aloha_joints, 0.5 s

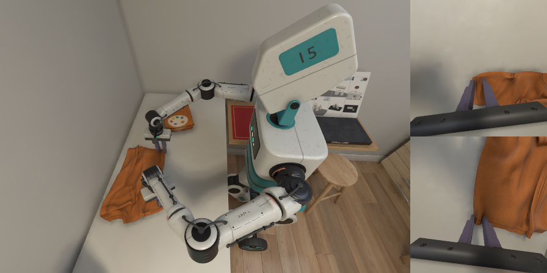R joints 89 11 -102 53 -83 80 -51, 592 -103 795, 0 0 -100, 100 4 0, 23. L joints 94 34 -107 85 95 -76 -5, 519 189 795, 0 0 -100, 82 58 0, 23. Torso joints 289. Base. Camera 309 506 1675, 4 -64 -77, -100 -8 1
[1.638, 0.593, -1.865, 1.485, 1.650, -1.323, -0.083, 0.18, 1.556, 0.200, -1.785, 0.929, -1.449, 1.388, -0.889, 0.18, 0.289, 0.000, 0.000, 0.000]

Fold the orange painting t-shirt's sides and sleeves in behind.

[1.633, 0.590, -1.862, 1.462, 1.651, -1.324, -0.110, 0.11, 1.549, 0.182, -1.783, 0.884, -1.448, 1.388, -0.916, 0.11, 0.289, 0.000, 0.000, 0.000]
